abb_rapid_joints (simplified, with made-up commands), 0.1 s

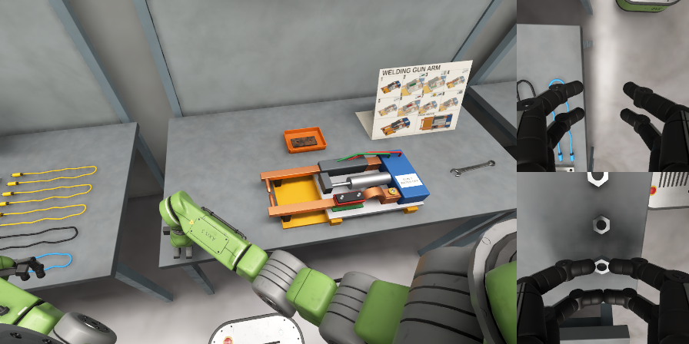R joints -46 15 22 55 156 100 17, 417 191 14, 1 17 -98, -100 4 0, 12, tips 18 -15 131, 18 13 130, -18 6 128, -18 -7 128. L joints 56 -16 68 62 61 -149 5, 304 533 165, 0 0 -100, -100 -1 0, 45, tips 19 31 146, 18 -31 146, -18 -31 147, -18 31 146. Torso joints 815. Base. Head -9 54. Camera 105 -7 820, 57 -9 -81, -15 -99 0
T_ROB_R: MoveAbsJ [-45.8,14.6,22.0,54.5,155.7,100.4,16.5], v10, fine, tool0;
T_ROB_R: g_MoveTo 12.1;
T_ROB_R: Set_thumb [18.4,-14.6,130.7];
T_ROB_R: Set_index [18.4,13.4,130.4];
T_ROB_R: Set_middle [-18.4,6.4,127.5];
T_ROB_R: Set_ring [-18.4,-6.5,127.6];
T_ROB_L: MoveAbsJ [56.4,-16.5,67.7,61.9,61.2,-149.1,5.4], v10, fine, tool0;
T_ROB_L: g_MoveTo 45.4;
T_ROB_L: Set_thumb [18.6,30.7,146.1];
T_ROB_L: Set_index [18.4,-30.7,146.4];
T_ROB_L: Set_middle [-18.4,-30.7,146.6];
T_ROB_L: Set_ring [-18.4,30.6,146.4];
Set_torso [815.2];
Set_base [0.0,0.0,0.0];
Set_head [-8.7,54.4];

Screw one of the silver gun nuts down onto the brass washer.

T_ROB_R: MoveAbsJ [-40.9,5.6,29.2,61.8,152.4,109.9,2.4], v400, fine, tool0;
T_ROB_R: g_MoveTo 0.0;
T_ROB_R: Set_thumb [18.4,-9.4,127.8];
T_ROB_R: Set_index [18.4,4.4,126.1];
T_ROB_R: Set_middle [-18.4,4.4,126.7];
T_ROB_R: Set_ring [-18.4,-4.5,126.8];
T_ROB_L: MoveAbsJ [56.4,-16.7,67.8,62.0,61.2,-149.2,5.5], v10, fine, tool0;
T_ROB_L: g_MoveTo 45.6;
T_ROB_L: Set_index [18.4,-31.6,146.3];
T_ROB_L: Set_middle [-18.4,-31.5,146.5];
T_ROB_L: Set_ring [-18.4,30.6,146.3];
